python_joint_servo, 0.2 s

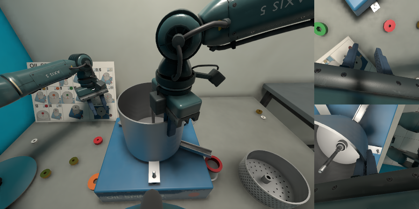R joints 138 21 -113 116 -49 71 145, 324 -42 242, 0 0 -100, -92 -40 0, 3. L joints 91 35 -92 64 -80 93 -111, 561 239 112, -13 -11 -99, -64 77 0, 38. Torso joints 264. Base. Head -2 38. Camera 116 -3 485, 79 -3 -62, -3 -100 0
right.servo_j([2.415, 0.362, -1.977, 2.031, -0.862, 1.235, 2.537])
right.gripper.move(0.003)
left.servo_j([1.581, 0.609, -1.598, 1.117, -1.395, 1.617, -1.941])
left.gripper.move(0.038)
torso.move(0.264)
base.move(0.000, 0.000, 0.000)
head.move(-0.034, 0.665)

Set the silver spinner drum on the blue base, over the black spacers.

right.servo_j([2.429, 0.367, -1.974, 2.043, -0.874, 1.224, 2.548])
right.gripper.move(0.000)
left.servo_j([1.582, 0.610, -1.598, 1.119, -1.395, 1.617, -1.940])
head.move(-0.033, 0.665)
